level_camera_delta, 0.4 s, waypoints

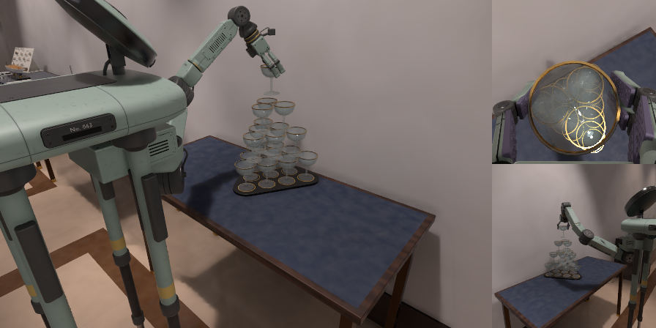R 109 231 1324, 56 82 15, 27 0 -96, 87. Base. Camera 714, -1 44 90, 100 3 0

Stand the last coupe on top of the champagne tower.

R500511499500500500492
